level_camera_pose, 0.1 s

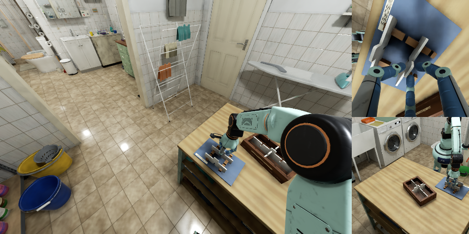R 284 631 359, 0 100 0, 72 0 69, 23, tips 0 -19 146, 17 10 147, -17 10 147. Base. Camera 702, 0 70 72, 100 0 0
R571658340500600500572500569023t500500500i500500500m500500500 B500500500

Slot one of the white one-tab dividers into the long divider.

R571658340500600500572500569017t500504500i496497500m504498500
